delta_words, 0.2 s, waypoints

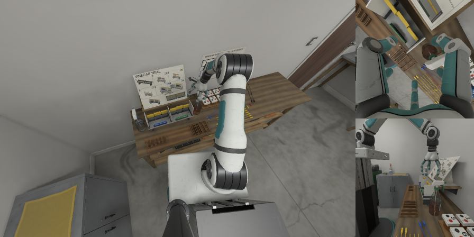R 156 739 689, -22 98 0, 94 21 26, 119, tips 0 -68 147, 64 -21 147, 39 54 147, -39 54 147, -64 -21 147. Base. Head -5 58. Camera 1067, 0 85 53, 100 0 0

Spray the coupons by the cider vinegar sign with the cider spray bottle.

R right 26 up 3 away 18 tipnear 5 cw 17 tipleft 2 open 1t500500500i500500500m500500500r499501500l500500500
